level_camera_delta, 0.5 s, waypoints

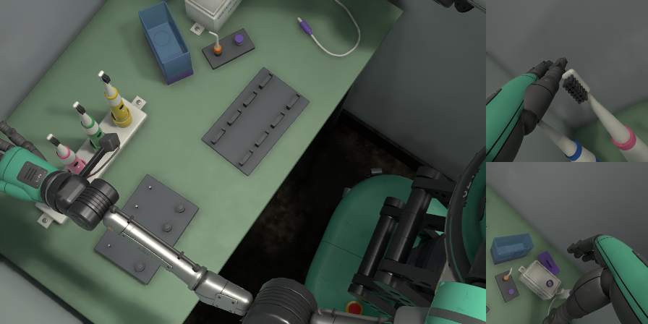R 33 954 615, 0 100 0, -91 0 42, 96, tips 15 -12 123, 21 106 124, 4 106 125, -13 107 122, -28 104 102. L -372 1126 292, -43 88 20, 79 48 -38, 29, tips 55 -104 74, 27 -143 97, 4 -153 102, -17 -145 97, -40 -123 85. Base. Camera 1309, 1 97 26, 100 -2 0

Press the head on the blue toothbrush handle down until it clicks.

R497501500500500500500 L498521498500499500500m500500500r500501501l500501500 B500500500
